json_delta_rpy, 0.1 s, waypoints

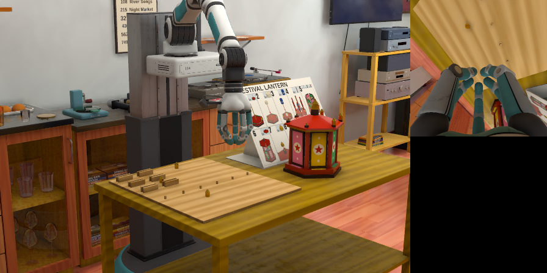R 694 -304 169, 12 -8 -99, -10 99 -9, 21, tips 0 -19 147, 18 -5 146, 11 15 146, -11 15 146, -18 -5 147. Base. Camera 1928 -1527 605, -73 65 -24, 67 75 0

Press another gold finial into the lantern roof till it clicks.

{"arm": {"position": {"x": -3.5, "y": -63.9, "z": -40.0}, "rotation": {"roll": -1.3, "pitch": -0.8, "yaw": 2.4}, "thumb": {"thumb_x": 0.0, "thumb_y": 0.9, "thumb_z": -0.8}, "index": {"index_x": 0.4, "index_y": 0.2, "index_z": 0.3}, "middle": {"middle_x": -0.1, "middle_y": -0.3, "middle_z": -0.2}, "ring": {"ring_x": 0.7, "ring_y": 0.3, "ring_z": -0.3}, "little": {"little_x": -0.4, "little_y": 0.1, "little_z": -0.5}}, "base": {"forward": 0.0, "left": -0.2, "turn_left": 0.0}}
